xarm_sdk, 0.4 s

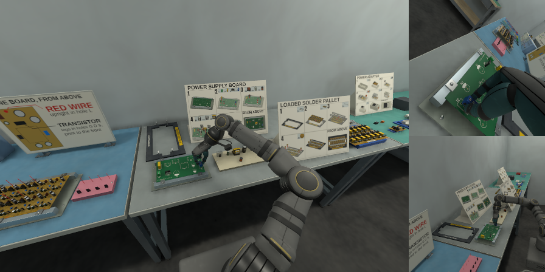R 451 39 53, 0 0 -100, 0 100 0, 2, tips 13 28 105, 13 48 106, 6 37 54. Base. Camera 24 135 528, 78 -21 -60, -26 -97 0
arm.set_servo_cartesian([450.6, 39.3, 52.7, -179.8, -0.1, 180.0])
arm.set_gripper_position(20)
arm.move_thumb(12.7, 28.0, 104.8)
arm.move_index(13.2, 48.1, 106.0)
arm.move_middle(5.5, 36.9, 54.4)
base.move(0.0, 0.0, 0.0)

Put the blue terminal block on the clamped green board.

arm.set_servo_cartesian([451.3, 38.6, 47.2, -181.8, 0.0, 179.4])
arm.set_gripper_position(0)
arm.move_thumb(13.5, 35.2, 102.8)
arm.move_index(14.8, 40.3, 103.7)
arm.move_middle(5.5, 36.8, 54.2)
base.move(0.1, 0.0, 0.0)
